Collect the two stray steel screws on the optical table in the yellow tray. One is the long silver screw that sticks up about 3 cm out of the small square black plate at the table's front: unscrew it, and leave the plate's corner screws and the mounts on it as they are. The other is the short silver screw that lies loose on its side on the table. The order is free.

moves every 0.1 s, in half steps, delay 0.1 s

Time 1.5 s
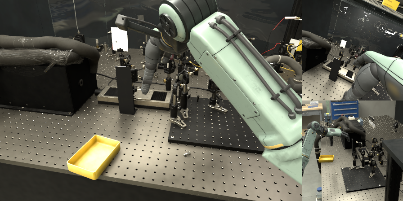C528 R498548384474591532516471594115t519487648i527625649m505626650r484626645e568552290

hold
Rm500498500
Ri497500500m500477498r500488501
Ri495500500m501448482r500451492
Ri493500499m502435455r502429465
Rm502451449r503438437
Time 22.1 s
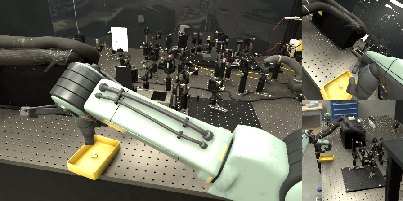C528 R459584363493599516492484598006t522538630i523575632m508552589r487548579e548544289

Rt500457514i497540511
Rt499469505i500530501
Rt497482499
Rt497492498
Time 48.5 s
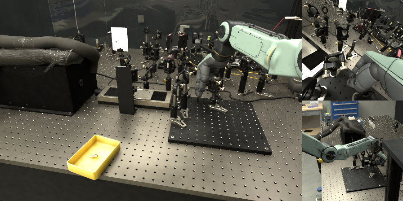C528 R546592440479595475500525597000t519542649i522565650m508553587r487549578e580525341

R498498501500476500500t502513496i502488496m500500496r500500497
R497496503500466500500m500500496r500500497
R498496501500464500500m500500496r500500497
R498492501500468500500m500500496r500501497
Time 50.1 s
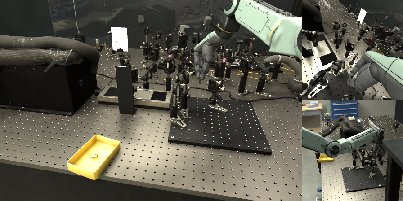C528 R545571441489595471467524591000t519543648i522565650m508554576r487551568e582518347

R492452457508502493500
R488462447506502492500
R488464439506500492500
R485468434509500492500
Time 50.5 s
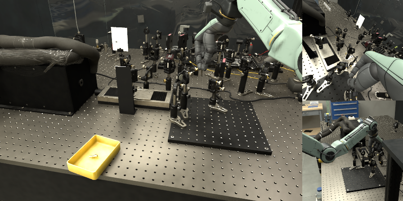C528 R544560432493597477469520593000t519543648i522565650m508554576r487551568e580526340

R483470425511502491500
R479468418512502490500
R474470412515504493500
R461480409517508498500
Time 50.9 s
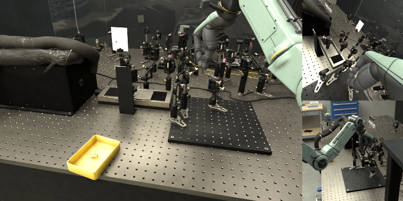C528 R540553416498599488472511595000t519543648i522565650m508554576r487551568e577537327

R450492411520510501500
R441506419522512510500
R433518428524514516500
R431524435523516517500
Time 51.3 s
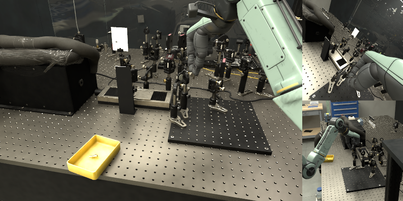C528 R528552398493600505481494598000t519543648i522565650m508554576r487551568e575547309

R431528438523516520500
R428532441522516523500t503513496i502489496r500501500
R425534443519514526500
R422538449513512528500
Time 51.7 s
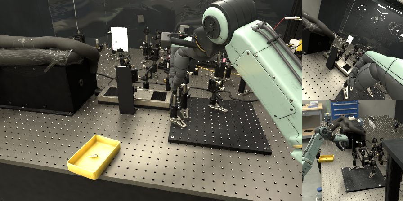C528 R512558385480595524495475597000t519543648i522565650m508554576r487551568e578555289

R421540454509512529500
R422542462506512529500
R426542466505510530500
R430538468504508529500
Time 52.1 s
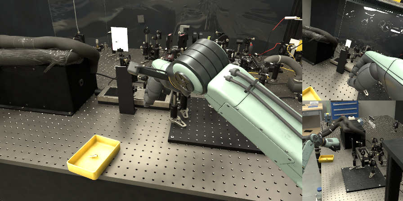C528 R494566376463587533511469594000t520543648i522565650m508554576r487552568e580557280

R433536468502508527500
R434536470502508527500
R438536471502508527500
R440532473502508524500
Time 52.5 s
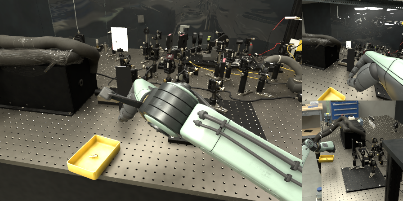C528 R478574370448577538523470593000t520543648i522565650m508554576r487552568e578557278

R442530473502508524500
R445530473503508521500
R455526478502506517500
R474514488501502510500
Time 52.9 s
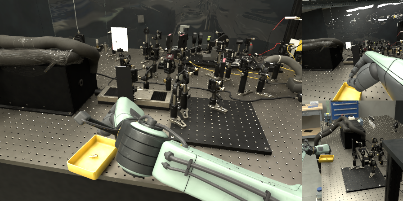C528 R465580364439566543534473590000t520543648i522565650m508554576r487552568e573555277

hold
R501498502498500501500
hold
R500504500
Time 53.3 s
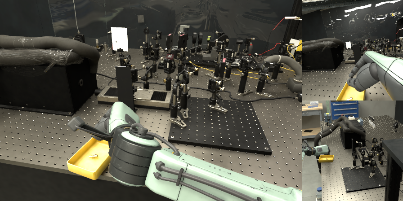C528 R463581363437564543535474590000t520543648i522565650m508554576r487552568e571555278

R500522500
R500536500
R500540500
R500538500
